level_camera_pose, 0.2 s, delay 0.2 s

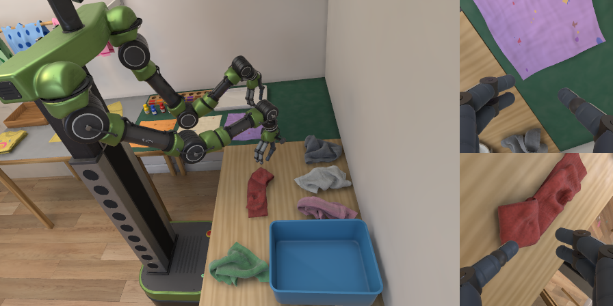R -8 946 989, -34 87 -36, -59 -50 -63, 43, tips 0 -30 145, 12 30 146, -12 30 146. L -9 862 1336, 0 100 -1, 64 1 77, 49, tips 0 34 145, 12 -32 147, -12 -33 147. Base. Camera 1062, -11 66 74, 99 17 0
R498736497466587464441450437043t500500500i500500500m500500500 L498715584500600499564501577049t500500500i500500500m500500500 B500500500

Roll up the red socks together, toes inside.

R499737501465586463440449438046t500497501i500501501m500501501 L498715584500600500564500577050
